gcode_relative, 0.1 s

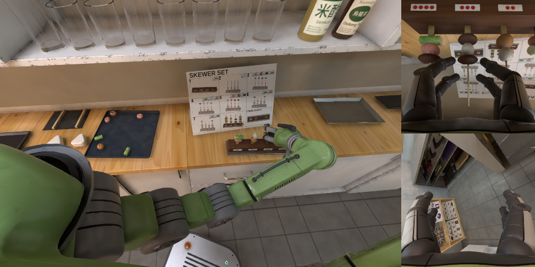R 215 -616 100, -44 -61 -66, -1 74 -67, 126, tips 18 -74 147, 18 74 147, -18 74 147, -18 -74 147. L 616 -121 127, 76 31 -57, -36 93 4, 45, tips 18 29 147, 18 -31 147, -18 -25 146, -18 25 146. Base. Head 19 52. Camera 103 22 666, 58 21 -79, 33 -94 0

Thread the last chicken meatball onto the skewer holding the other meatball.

T2 G91 G1 X0.0 Y0.0 Z0.0 A0.0 B0.0 C0.0 S48.1
